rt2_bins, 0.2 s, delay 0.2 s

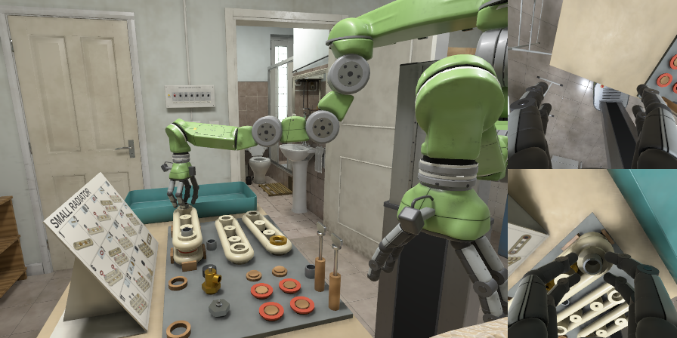R 478 -581 120, 0 0 -100, -86 -52 0, 38, tips 18 -29 147, 18 26 147, -18 25 147, -18 -27 147. L 460 251 210, 0 0 -100, 0 -100 0, 126, tips 18 74 147, 18 -74 147, -18 -74 147, -18 74 147. Base. Camera 849 405 458, -55 -81 -21, -82 57 -2

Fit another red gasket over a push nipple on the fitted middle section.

0 128 170 129 128 127 143 141 128 128 128 128 128 128 128 128 128 128 128 128 128 128 128 128 128 128 0 128 128 128 128 128 128 128 128 128 128 128 128 128 128 128
